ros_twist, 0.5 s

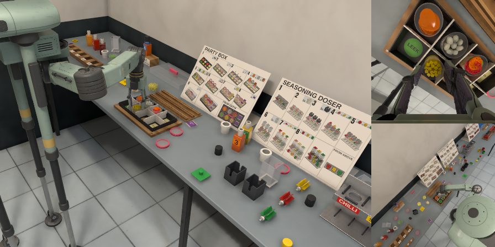R 521 -164 60, 0 0 -100, 64 -77 0, 51. Base. Camera -194 -1243 819, 58 60 -55, 75 -66 7

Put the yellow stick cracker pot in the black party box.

twist: {linear: {x: 0.000, y: 0.000, z: 0.000}, angular: {x: 0.00, y: 0.00, z: 0.02}}
gripper: {position: 0.066}
cmd_vel: {linear: {x: 0.000, y: 0.000}, angular: {z: 0.000}}
